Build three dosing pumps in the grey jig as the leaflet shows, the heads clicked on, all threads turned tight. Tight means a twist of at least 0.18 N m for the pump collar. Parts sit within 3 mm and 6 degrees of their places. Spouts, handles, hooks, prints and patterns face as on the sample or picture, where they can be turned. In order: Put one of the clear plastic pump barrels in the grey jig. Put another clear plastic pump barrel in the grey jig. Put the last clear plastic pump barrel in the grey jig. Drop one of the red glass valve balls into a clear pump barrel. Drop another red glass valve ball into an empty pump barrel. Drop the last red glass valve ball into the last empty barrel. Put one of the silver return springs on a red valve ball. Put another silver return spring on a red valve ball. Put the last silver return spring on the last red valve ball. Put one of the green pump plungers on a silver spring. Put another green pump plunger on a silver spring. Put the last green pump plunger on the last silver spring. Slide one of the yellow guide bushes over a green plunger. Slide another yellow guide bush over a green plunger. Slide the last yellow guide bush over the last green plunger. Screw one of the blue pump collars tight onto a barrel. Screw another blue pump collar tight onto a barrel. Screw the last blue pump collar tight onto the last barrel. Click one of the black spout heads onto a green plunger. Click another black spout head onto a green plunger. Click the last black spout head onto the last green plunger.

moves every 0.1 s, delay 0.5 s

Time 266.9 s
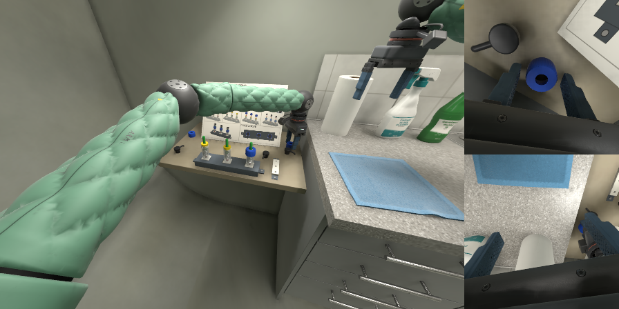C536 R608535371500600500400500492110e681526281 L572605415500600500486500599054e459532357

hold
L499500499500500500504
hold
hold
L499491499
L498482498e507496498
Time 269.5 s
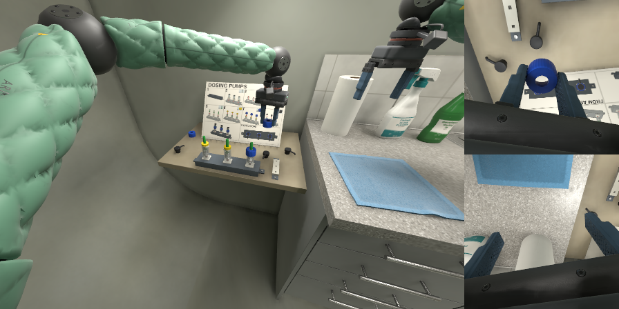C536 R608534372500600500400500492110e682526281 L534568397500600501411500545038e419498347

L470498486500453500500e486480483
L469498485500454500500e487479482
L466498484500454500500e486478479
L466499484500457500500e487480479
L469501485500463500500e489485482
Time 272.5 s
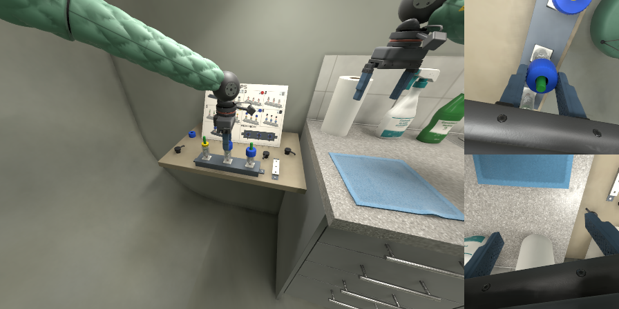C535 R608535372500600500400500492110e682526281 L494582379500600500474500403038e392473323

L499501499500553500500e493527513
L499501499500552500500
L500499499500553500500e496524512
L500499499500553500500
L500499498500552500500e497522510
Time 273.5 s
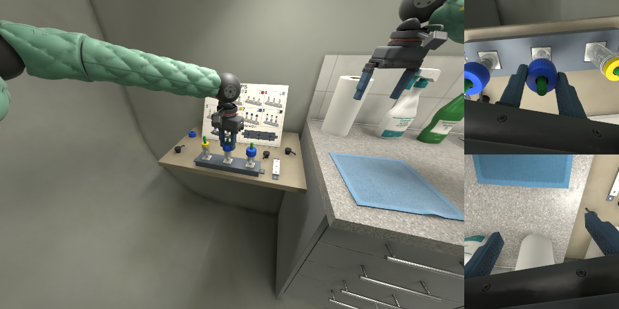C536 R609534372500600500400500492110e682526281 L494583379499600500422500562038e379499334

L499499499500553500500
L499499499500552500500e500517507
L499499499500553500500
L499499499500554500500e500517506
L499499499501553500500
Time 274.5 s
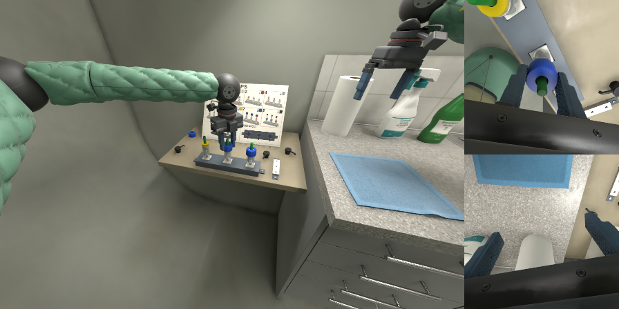C536 R609534372500600500400500492110e682526281 L494583379500600500589500546038e374517339

L499499499500549500500
L499499499500530500500
hold
L499499499500502500500
hold
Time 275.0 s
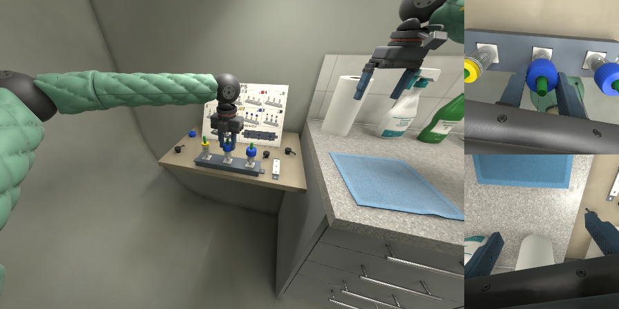C536 R609534372500600500400500492110e682526281 L494584379500600500586500450038e373525341

hold
L499499499500478500510e504496501
L499499499500456500509
L499499499500448500500e505490500
L499499499500448500500
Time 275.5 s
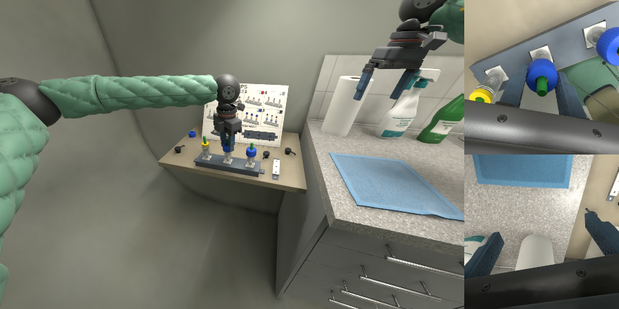C536 R609535372500600500400500492110e682526281 L494584379500600500562500422038e373528342

L499498499501449500500e505490500
L499498499501449500500
L500498499500448500500e506489500
L500499499500448500500
L499498499500449500500e508488500
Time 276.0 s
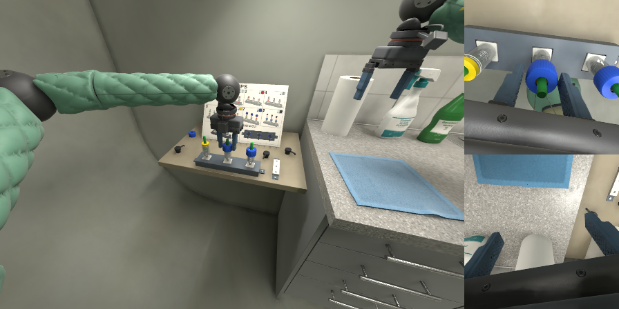C536 R609534372500600500400500492110e682526281 L494584379500600500596500473047e373525341

L499499499500448500500
L499498499500449500500e507488499
L500499498500449500500
L499498499500448500500e507487499
L499499499500447500500
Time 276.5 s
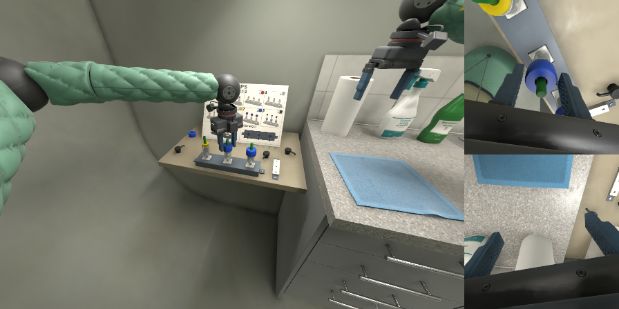C536 R609535372500600500400500492110e682526281 L494584379500600500576500565047e374518339

L499498499501449500500e508486498
L499499499501449500500
L499498499500449500500e509486498
L499499499500448499500
L499498499500449500500e511484498
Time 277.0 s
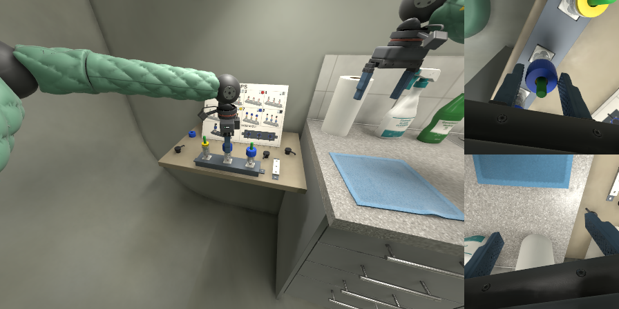C536 R609535372500600500400500492110e682526281 L494584379500600500488500599047e376509337

L500499499500448500500
L500498499500449500500e513483497
L499499499500448500500
L499498499501447500500e514481495
L499498498501456500488
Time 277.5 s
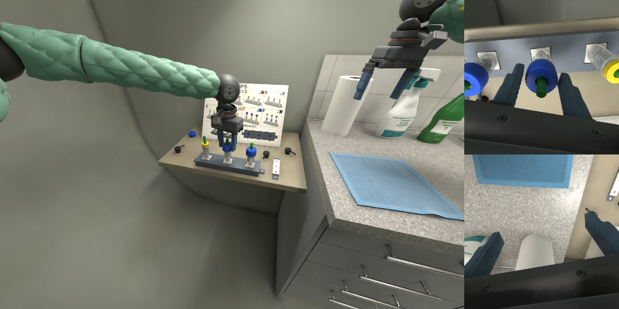C536 R609534372500600500400500492110e682526281 L494584379500600500411500545047e379500334

L499498498500493500500e505500503
L499499499500534500500
L498500500500551499500e492527513
L498500500500555499500
L499500499500555500495e496526512
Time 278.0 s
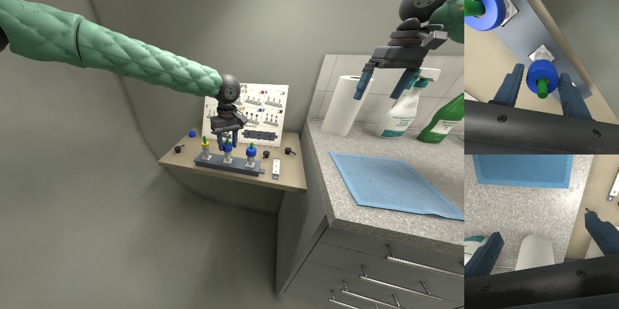C536 R609534372500600500400500492110e682526281 L494584379500600500413500452047e384488330

L500500499500555500500
L500500499500555500500e498524511
L499500499500554500500
L499500499500555500500e499522510
L499500499500555500500
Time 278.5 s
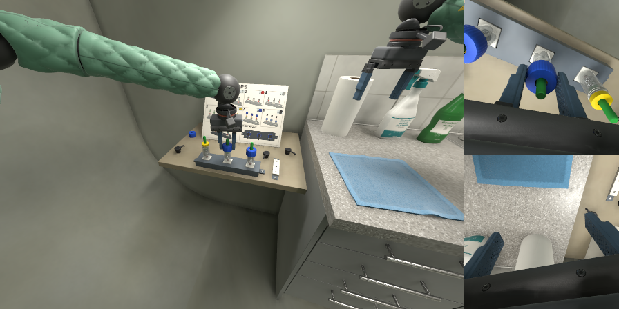C536 R608535372500600500400500492110e682526281 L494584379500600500401500517038e381495332

L500500499501555500500e499521509
L499500499501555500500
L499500499500556500500e500520508
L499500499500555500500
L500500499500554500500e501518507
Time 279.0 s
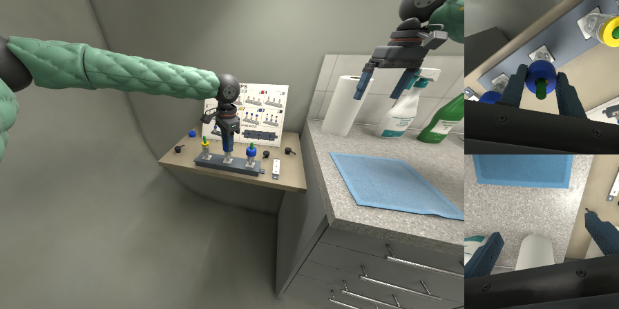C536 R609534372500600500400500492110e682526281 L494584379500600499464501593038e377505336

L500500499500555500500
L500500499500554500500e502518507
L499500499500556499500e502516506
L499500499500556499500
L499500498500554500500e502517506
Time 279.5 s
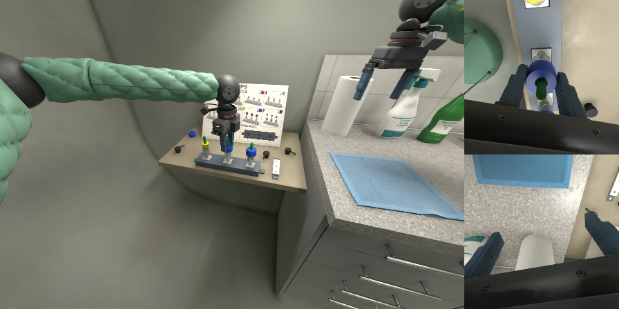C536 R609535372500600500400500492110e682526281 L494584379500600500563500578038e375515339

L500500498500554500500e502514505
L500500499500555500500
L499500499500556500500e502516505
L499500499500552499500
L499500499500532499500
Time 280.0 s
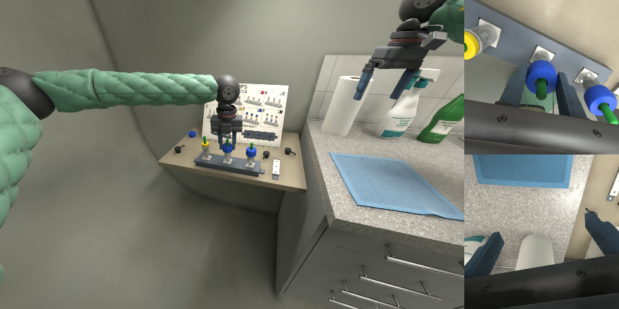C536 R609535372500600500400500492110e682526281 L494584379500600500599500485038e374523341

hold
L499500499500502500500
hold
hold
L499499499500500500500
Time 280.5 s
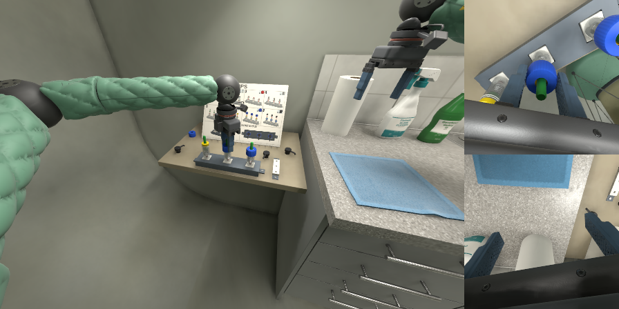C536 R609534372500600500400500492110e682526281 L494584379500600500544500410038e373529342

hold
hold
hold
L499499499500500500500
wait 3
L499499499500496500510
L499499499501479500509
L499500498501462500500e504495501
L499500498500454500500
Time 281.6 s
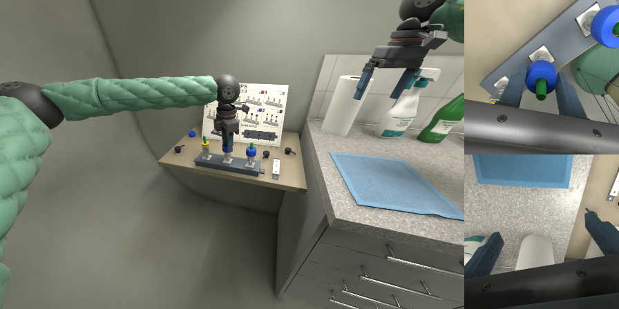C536 R609534372500600500400500492110e682526281 L494584379500600499539499408038e373531342

L499499499500451500500e506492501
L499498499500449500500
L500498499501449500500e504491500
L499499499500449500500
L499498499500449500500e505490500
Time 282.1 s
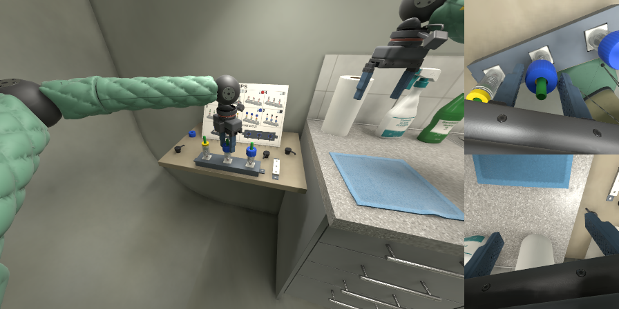C536 R609534372500600500400500492110e682526281 L494585379500600500571500430047e373529342

L499498499500450500500
L500498499501449500500e506489500
L499499499500449500500
L499498499500449500500e506488499
L499499499500450500500
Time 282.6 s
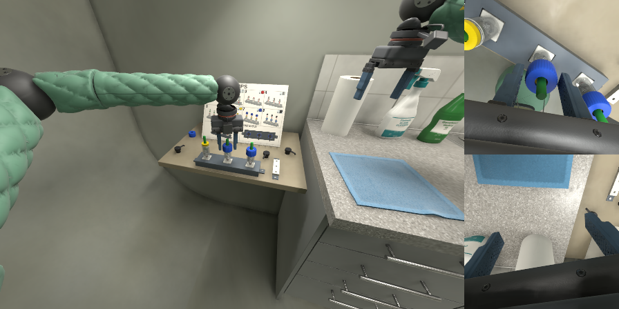C536 R609534372500600500400500492110e682526281 L494585379500600500599500517047e374524341

L500498499500449500500e506488499
L500499498500449500500
L499498499501449500500e507487499
L499499499501450500500
L499498499500449500500e508486498
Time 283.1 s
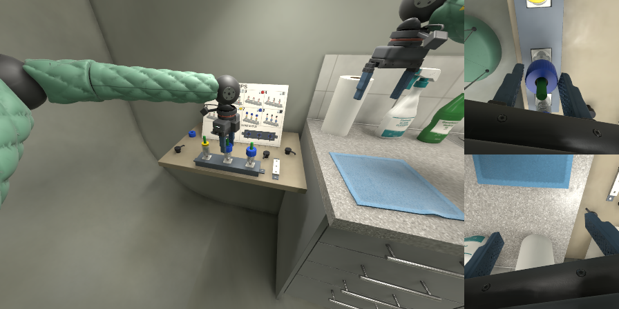C536 R609534372500600500400500492110e682526281 L494585379500600500542500591047e375516339

L499499499500450500500
L499498499500450500500e509486498
L499499499500449499500
L499498499500449500500e510484498
L499498499500450500500
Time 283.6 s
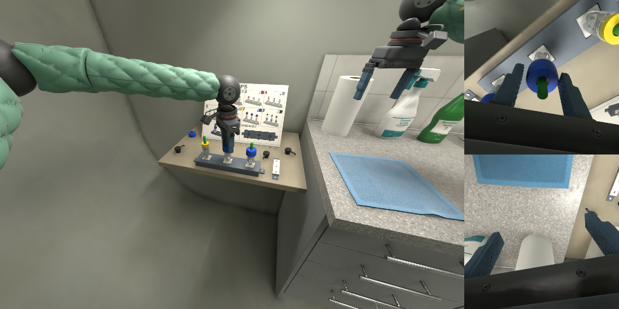C536 R609534372500600500400500492110e682526281 L494585379500600500450500586047e377508337

L499498499501449500500e512483497
L499499499501449500500
L500498498500452500487e513483496
L499499499500485500500
L499499499500527500500e498515508
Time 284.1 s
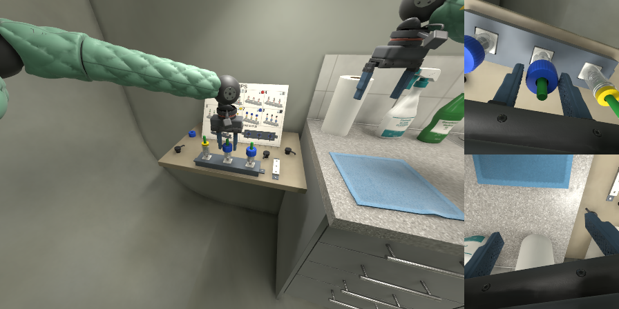C536 R609534372500600500400500492110e682526281 L494585379500600500400500509047e380498334

L499499499500549499500
L499499499500555499500e494526512
L499499499500556500495
L500499499500555500500e497524511
L500499499500555500500
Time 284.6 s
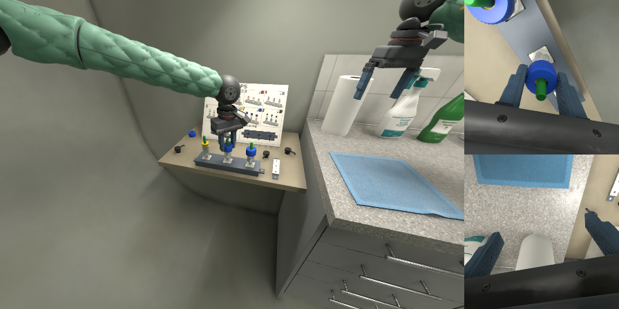C535 R609534372500600500400500492110e682526281 L494584379499600500412499453038e383489331

L499499499500556500500e497522509
L499499499500555499500
L499499499500554499500e498521508
L500499499500554500500
L500499499500554500500e501519508
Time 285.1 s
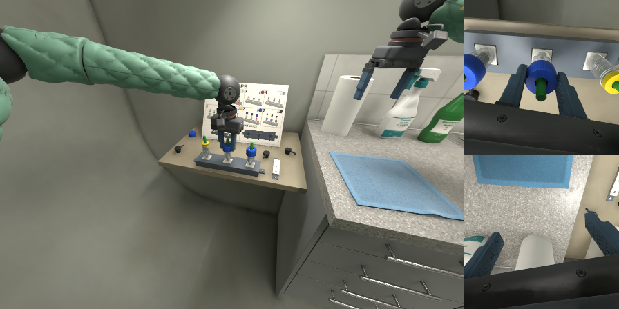C536 R609534372500600500400500492110e682526281 L494585379500600500414500551038e379501335

L500499499500555500500
L499499499500556499500e500519507
L499499499500556499500
L499499499500554500500e501517506
L500500499500555500500
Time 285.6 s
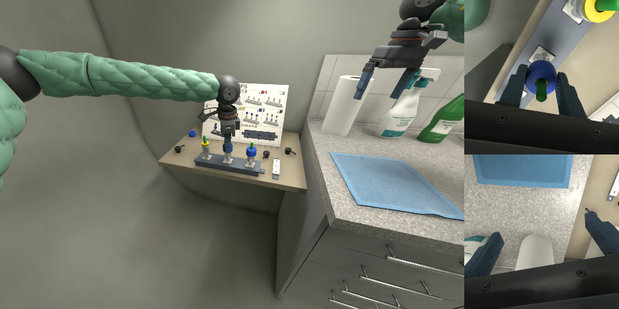C536 R609534372500600500400500492110e682526281 L494585379499600500500500600038e376511338

L500499499500554500500e502516506
L499499499500554500500
L499499499500555499500e501515505
L499499499500555499500
L499498499500553500500e503514505
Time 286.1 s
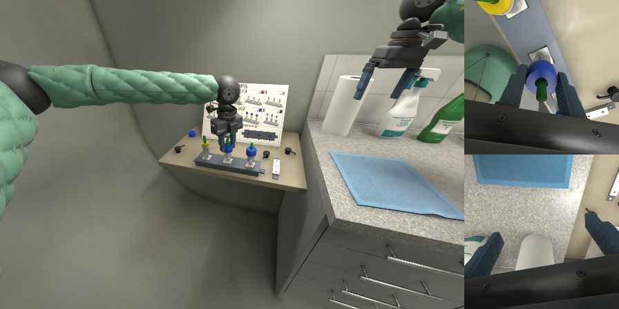C536 R609534372500600500400500492110e682526281 L494585379500600500587500550038e374520340

L499499499500537500500
L499498499500514500500
hold
hold
L499498498500501500510
